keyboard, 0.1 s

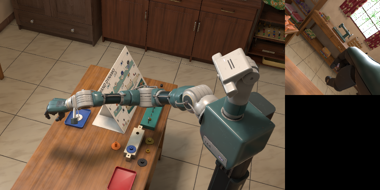R -347 1226 1066, -30 94 17, -95 -30 3, 12, tips 15 28 124, 15 66 125, 6 43 74, -10 40 66, -21 39 59. Base. Camera 1481, 4 70 71, 100 -6 0

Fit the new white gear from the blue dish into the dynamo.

> a2 r3 w45 k3 e11 j1 x1
